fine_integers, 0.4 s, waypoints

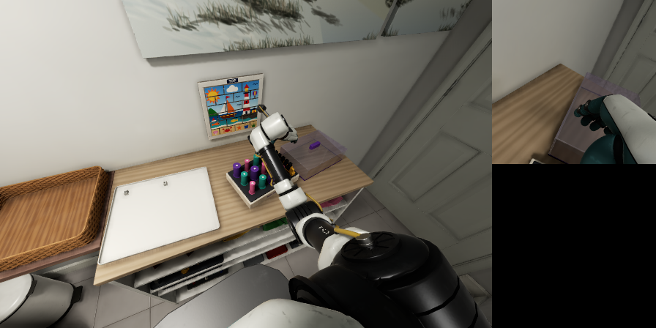R 535 -473 143, 34 -5 -94, 8 -99 8, 96, tips 15 -11 123, 21 105 124, 4 100 126, -13 100 123, -29 96 107. Base. Head -29 46. Camera 68 -43 640, 60 -33 -73, -48 -88 0
53452,-47322,14298,30225,1447,5317,9600,1457,-1144,12322,2110,10523,12423,392,9992,12576,-1289,9990,12304,-2867,9630,10653,0,0,0,-4992,7996

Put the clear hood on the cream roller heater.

53140,-48381,14302,30264,1983,5238,7741,1463,171,12424,2131,8986,12507,412,9276,12553,-1231,9258,12141,-2762,8717,10930,-2,-7,0,-4990,7996
